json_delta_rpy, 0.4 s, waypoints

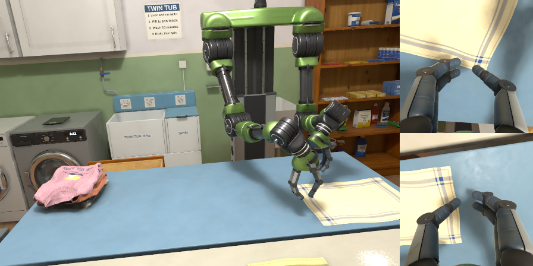R 643 -17 934, 15 -1 -99, -4 -100 0, 20, tips 0 -19 145, 12 18 147, -12 18 147. L 471 109 940, 9 -4 -100, 13 -99 5, 21, tips 0 20 145, 12 -19 146, -12 -18 147. Base. Camera 1482 -430 1458, -95 7 -31, 9 99 -6

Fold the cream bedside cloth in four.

{"right": {"position": {"x": 39.7, "y": 47.7, "z": -31.0}, "rotation": {"roll": 0.1, "pitch": 3.0, "yaw": 1.6}, "thumb": {"thumb_x": 0.0, "thumb_y": -0.3, "thumb_z": 0.1}, "index": {"index_x": 0.0, "index_y": -0.2, "index_z": 0.5}, "middle": {"middle_x": 0.0, "middle_y": 0.3, "middle_z": 0.1}}, "left": {"position": {"x": -10.0, "y": -47.1, "z": -35.3}, "rotation": {"roll": 1.7, "pitch": 4.5, "yaw": -6.4}, "grip": 0.16, "thumb": {"thumb_x": 0.0, "thumb_y": 0.2, "thumb_z": -0.5}, "index": {"index_x": 0.0, "index_y": 0.1, "index_z": 0.1}, "middle": {"middle_x": 0.0, "middle_y": -0.1, "middle_z": 0.0}}, "base": {"forward": 0.0, "left": 0.1, "turn_left": 0.0}}
